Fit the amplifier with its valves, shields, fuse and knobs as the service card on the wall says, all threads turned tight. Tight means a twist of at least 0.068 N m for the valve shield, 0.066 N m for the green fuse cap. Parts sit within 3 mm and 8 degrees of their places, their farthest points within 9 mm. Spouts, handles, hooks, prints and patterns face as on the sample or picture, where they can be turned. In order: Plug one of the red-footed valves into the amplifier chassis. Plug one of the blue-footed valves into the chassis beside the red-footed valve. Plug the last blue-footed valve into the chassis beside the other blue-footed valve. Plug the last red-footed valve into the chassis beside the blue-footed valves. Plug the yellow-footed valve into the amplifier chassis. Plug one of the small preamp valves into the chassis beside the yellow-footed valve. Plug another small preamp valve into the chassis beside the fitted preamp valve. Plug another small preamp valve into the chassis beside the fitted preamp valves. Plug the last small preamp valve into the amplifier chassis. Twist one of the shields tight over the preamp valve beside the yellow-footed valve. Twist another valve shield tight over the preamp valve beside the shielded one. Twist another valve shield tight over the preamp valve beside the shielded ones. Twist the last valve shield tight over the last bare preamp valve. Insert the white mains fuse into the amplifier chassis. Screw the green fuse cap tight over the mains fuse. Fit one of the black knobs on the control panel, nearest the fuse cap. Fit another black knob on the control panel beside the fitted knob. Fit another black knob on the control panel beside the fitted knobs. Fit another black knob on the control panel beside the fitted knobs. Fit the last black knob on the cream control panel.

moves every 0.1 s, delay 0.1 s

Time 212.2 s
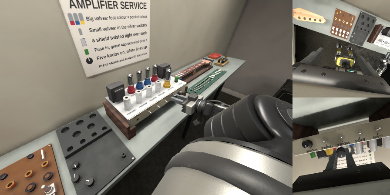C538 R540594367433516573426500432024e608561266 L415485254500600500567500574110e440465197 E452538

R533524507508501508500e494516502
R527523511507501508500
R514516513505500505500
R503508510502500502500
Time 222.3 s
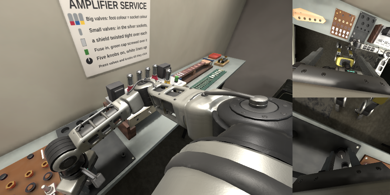C538 R452625282500600500481500402024e504561331 L415485255500600500567500574110e440465197 E452538

hold
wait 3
Re503508498
Re505515496
R500498500e505514496
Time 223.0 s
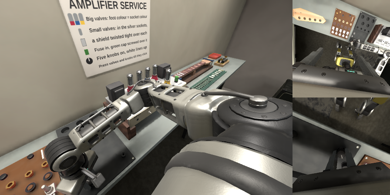C538 R453625282500600500481500402024e505564331 L415485255500600500567500574110e440465197 E452538

R499491500501501501500e501503499
R500483502502502502500e500495502
R503476509504502504500
R506472518506503506500
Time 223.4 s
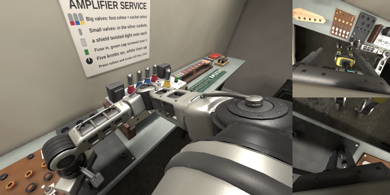C538 R453620283498600502479502402024e507563332 L415485255500600500567500574110e440465197 E452538

R508470526508504507500
R510470532508505508500 L500500500
R512470538509506509500
R514469543509506510500
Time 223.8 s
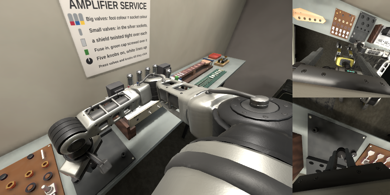C538 R456607295487598514472510404024e517555339 L415485254500600500567500574110e440465197 E452538

R515469545509505510500
R515470545509505510500
R515470545510505511500
R515469545509505511500
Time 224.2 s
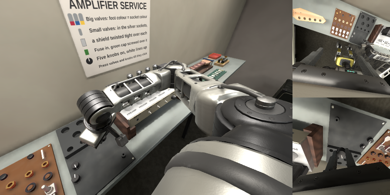C538 R463593314473592529462517409024e537546344 L415485254500600500567500574110e440465197 E452538

R515469545509505511500
R514470545508505512500
R515473544508505512500
R516475542508505511500
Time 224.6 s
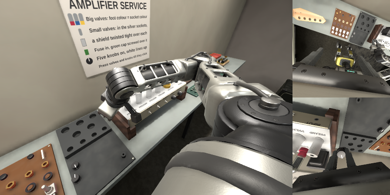C538 R470580334460581542452521415024e559541341 L415485254500600500567500574110e440465197 E452538

R518479540507504510500
R520484538507503510500
R526491537507503511500
R532495534506504512500
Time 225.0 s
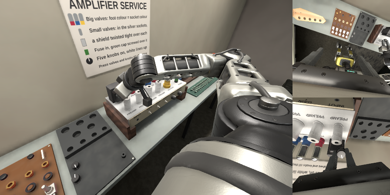C538 R480572353450568554443522421024e579537332 L415485254500600500567500574110e440465197 E452538

R537497530506504512500
R539498526507503511500
R540500520507502511500
R539502513506502511500
